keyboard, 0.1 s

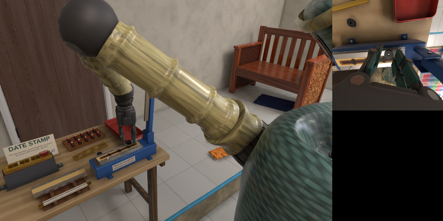R -170 589 865, 1 100 1, 96 -1 28, 34. Base. Camera 695, 0 46 89, 100 0 0

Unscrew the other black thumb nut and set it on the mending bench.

> f3
